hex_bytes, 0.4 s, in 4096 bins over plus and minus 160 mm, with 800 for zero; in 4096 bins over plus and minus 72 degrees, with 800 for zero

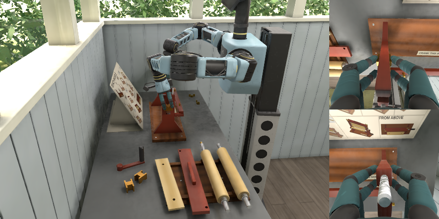R -14 531 1474, -22 98 -1, -8 -1 100, 23, tips 19 -20 130, 19 20 131, -19 20 131, -19 -20 130. L 14 531 1146, 25 97 0, -9 2 100, 23, tips 19 19 130, 19 -20 130, -19 -20 130, -19 20 130. Base. Camera 705, 0 44 90, 100 0 0

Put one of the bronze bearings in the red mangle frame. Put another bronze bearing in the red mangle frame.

7DD8028A3800800800ECF8007F18028007F47F38007F47F380080080082F7FF89D800800800ECD800800800800800800800800800800800800800800800
